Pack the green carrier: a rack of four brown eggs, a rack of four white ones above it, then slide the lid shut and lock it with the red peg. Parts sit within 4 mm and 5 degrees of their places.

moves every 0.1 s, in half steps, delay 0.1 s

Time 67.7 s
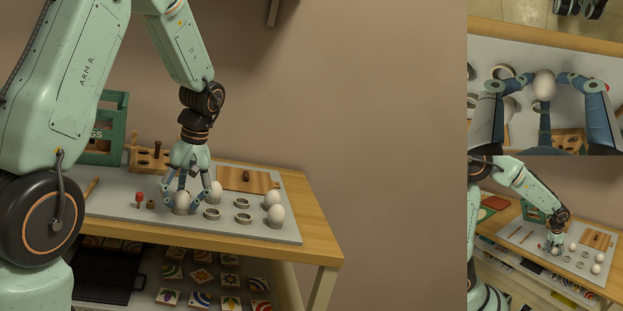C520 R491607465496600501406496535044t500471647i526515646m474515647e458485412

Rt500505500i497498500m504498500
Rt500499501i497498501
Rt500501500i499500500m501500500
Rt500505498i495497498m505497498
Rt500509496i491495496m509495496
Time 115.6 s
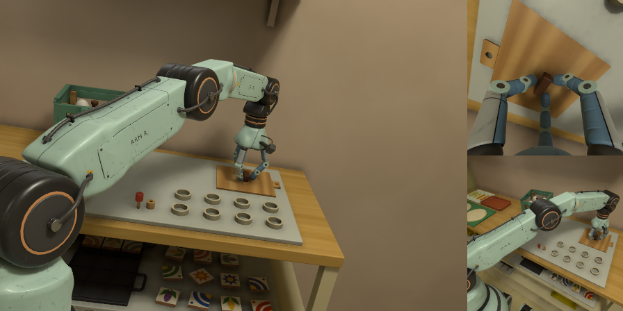C520 R531610524500600501400500498031t500476647i520511646m480512646e487539449

hold
Rt500506500i495498500m505497500
Rt500504499i498499499m502498499
Rt500509496i489494495m511494495
Rt500501500i496498500m504498500
Rt500498500i502501501m502499501
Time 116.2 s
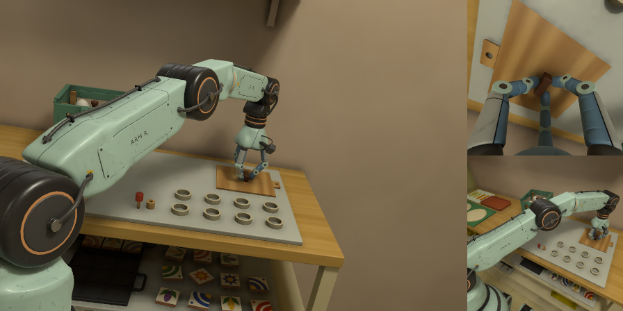C520 R531610524500600501400500498020t500480646i514509645m486509645e487539449

Rt500498501m500499502
Rm502497501
Rt500501500i499499500m501498500
Rt500510496i488493494m511493493
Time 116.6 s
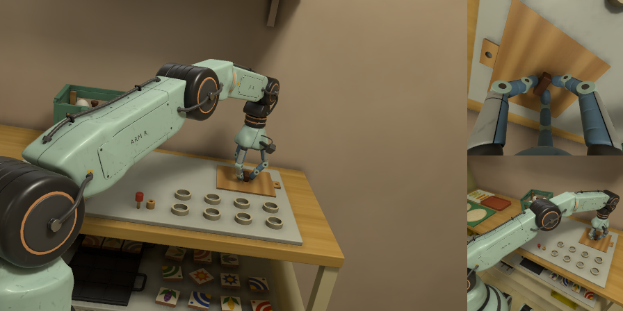C520 R531610524500600501400500498023t500478647i518511646m486508647e487539449

Rt500517492i478487488m520488487
R500498500t500521489i476486484m523486482
R499486498i484488488m518486486
R495470497t500521489i487488490m514486488
